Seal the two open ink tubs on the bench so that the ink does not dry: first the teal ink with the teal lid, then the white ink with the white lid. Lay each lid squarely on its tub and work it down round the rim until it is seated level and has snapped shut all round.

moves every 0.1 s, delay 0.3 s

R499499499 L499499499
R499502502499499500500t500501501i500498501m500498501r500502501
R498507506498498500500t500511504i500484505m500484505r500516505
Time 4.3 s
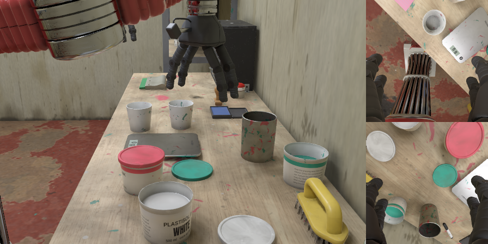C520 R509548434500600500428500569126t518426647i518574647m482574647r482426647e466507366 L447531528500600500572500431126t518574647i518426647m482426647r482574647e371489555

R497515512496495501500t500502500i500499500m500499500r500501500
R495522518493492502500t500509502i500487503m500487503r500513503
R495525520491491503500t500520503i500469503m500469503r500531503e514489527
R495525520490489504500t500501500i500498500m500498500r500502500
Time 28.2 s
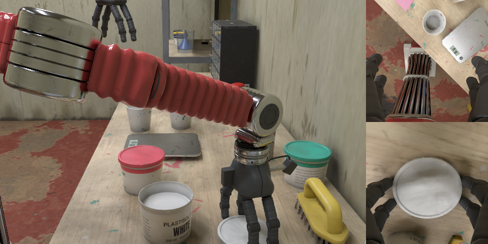C520 R529607392500600500528500404101t518442647i518559647m482560647r482442647e460519357 L447531528500600500572500431126t518574647i518426647m482426647r482574647e371489555

Rt500511501i500479501m500479501r500522501
hold
Rr500522501
hold
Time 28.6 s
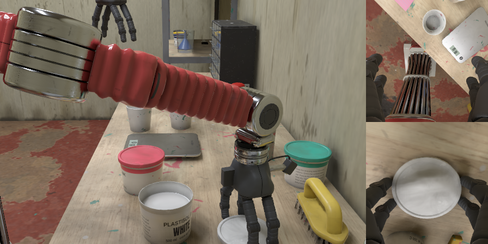C520 R529607392500600500528500404098t519442648i518556647m482557647r482442647e460519357 L447531528500600500572500431126t518574647i518426647m482426647r482574647e371489555

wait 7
R500498500
R500495500
R500489500
R499482500
R497470500
R493461499500500499500
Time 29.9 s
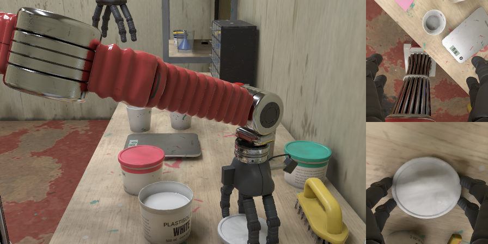C520 R529606392500600500528500404098t519442648i518555647m482556647r482442647e460519357 L447531528500600500572500431126t518574647i518426647m482426647r482574647e371489555

R484456500501500498500e480506481
R474457501501500497500e475511478
R464467502501500497500e471514477
R455478502501500497500
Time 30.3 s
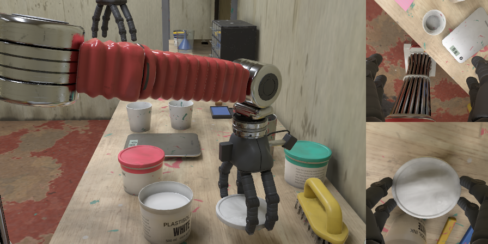C520 R527592392501600500528500404098t519442648i518555647m482556647r482442647e457519354 L447531528500600500572500431126t518574647i518426647m482426647r482574647e371489555

R450489503501500496500
R448496503501500496500
R451500502501500498500e464514483
R457502502501500499500
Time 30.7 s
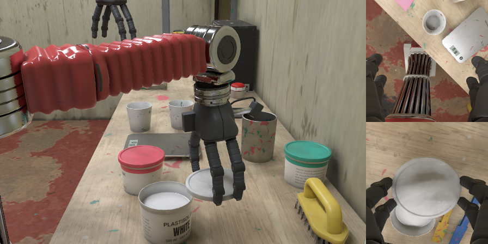C520 R511580393507600502528500404098t519442648i518555647m482556647r482442647e444524343 L447531528500600500572500431126t518574647i518426647m482426647r482574647e371489554

R469504502
R480505501
R490503501
hold
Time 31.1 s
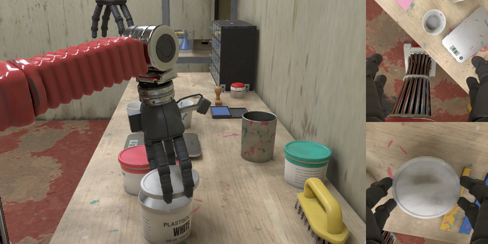C520 R490581395512599503528499404098t519442648i518555647m482556647r482442647e426530335 L447531528500600500572500431126t518574647i518426647m482426647r482574647e371489555

hold
hold
hold
hold
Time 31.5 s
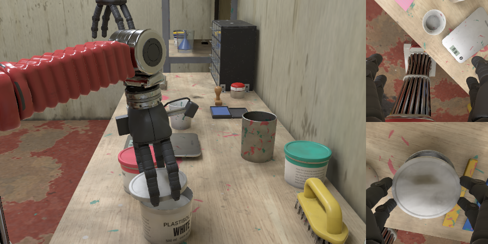C520 R488582395511599503528500404098t519442648i518555647m482556647r482442647e424530334 L447531528500600500572500431126t518574647i518426647m482426647r482574647e371489555

R500499500
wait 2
R504503499500500499500
R507507498
R506508498
R504507500
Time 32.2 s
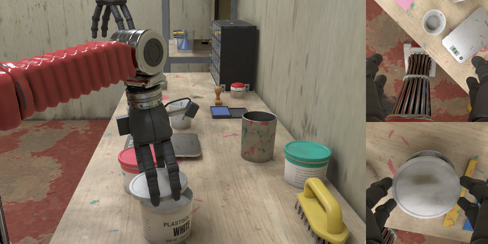C520 R488582395512599503528500404098t519442648i518555647m482556647r482442647e424530334 L447531528500600500572500431126t518574647i518426647m482426647r482574647e371489555

R502504501
R501502500
R502500500
R503500501500500501500
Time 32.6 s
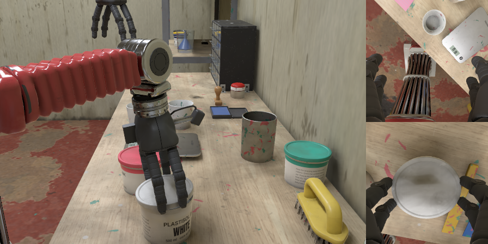C520 R491586395512599503528500404098t519442648i518555647m482556647r482442647e426529335 L447531528500600500572500431126t518574647i518426647m482426647r482574647e371489555

R503500501500500503500
R503500501499500504500e510500504
R503501501498500505500e512500505
R502501500498500506500
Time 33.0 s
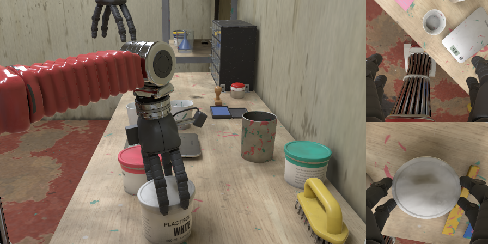C520 R492587395510599503528500404098t519442648i518555647m482556647r482442647e428529335 L447531528500600500572500431126t518574647i518426647m482426647r482574647e371489555

R501501500499500505500
R501501500499500504500
hold
hold
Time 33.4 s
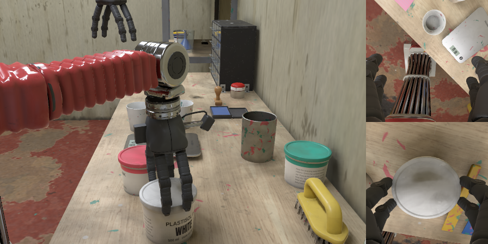C520 R492587395502600501528500404098t519442648i518555647m482556647r482442647e432528337 L447531528500600500572500431126t518574647i518426647m482426647r482574647e371489555

hold
Rt499505501i501491501m501491501r501511501
Rt500501500i500500501m500500501r500500501
Rt500499500i500501500m500501500r500499500
hold
Rt500499500i500501500m500500499r500499500
Rt500499500m500501500
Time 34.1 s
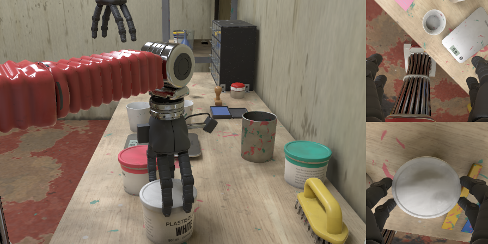C520 R492588395500600500528500404101t519440648i518557647m482558647r482440647e434528338 L447531528500600500572500431126t518574647i518426647m482426647r482574647e371489555

Rt500495500i500505500m500505500r500495500
Rt500494499i500507500m500507500r500495500
Rt500496499m500505500r500496500
hold
hold
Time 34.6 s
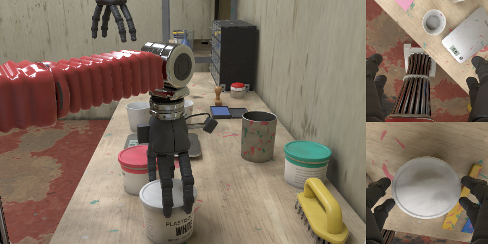C520 R493588395500600500528500404107t519437647i518560647m482561647r482438647e434528338 L447531528500600500572500431126t518574647i518426647m482426647r482574647e371489555

hold
R499498500
R499495500
R499492500
R499489500
R499489499
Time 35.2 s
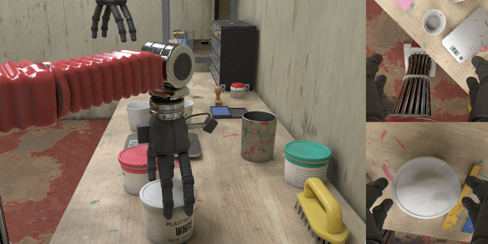C520 R492588395500600500528500404114t519435647i518565647m482565647r482435647e434528338 L447531528500600500572500431126t518574647i518426647m482426647r482574647e371489555

hold
hold
R500499500
hold
